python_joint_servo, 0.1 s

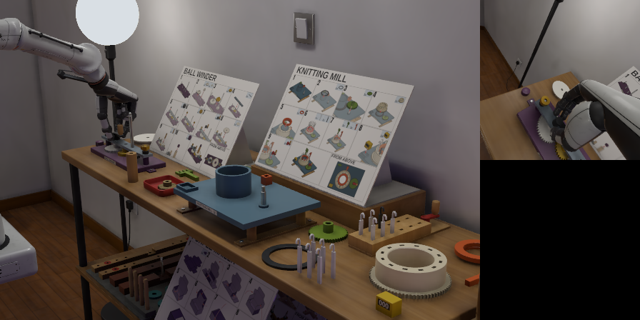R joints -24 3 108 -10 37 -10, 589 261 74, 0 -1 -100, 91 42 -1, 27, tips 21 42 176, 33 90 177, 8 91 177, -14 59 83, -32 58 75. Torso joints 289. Base. Camera -296 -1737 638, 54 79 -30, 82 -57 -2
arm.servo_j([-0.423, 0.060, 1.886, -0.171, 0.644, -0.174])
arm.gripper.move(0.027)
arm.move_thumb(0.021, 0.042, 0.176)
arm.move_index(0.033, 0.090, 0.177)
arm.move_middle(0.008, 0.091, 0.177)
arm.move_ring(-0.014, 0.059, 0.083)
arm.move_little(-0.032, 0.058, 0.075)
torso.move(0.289)
base.move(0.000, 0.000, 0.000)

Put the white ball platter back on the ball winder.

arm.servo_j([-0.423, 0.060, 1.884, -0.171, 0.646, -0.176])
arm.gripper.move(0.028)
arm.move_thumb(0.021, 0.040, 0.177)
arm.move_index(0.033, 0.092, 0.178)
arm.move_middle(0.009, 0.093, 0.178)
arm.move_ring(-0.014, 0.058, 0.088)
arm.move_little(-0.031, 0.057, 0.080)
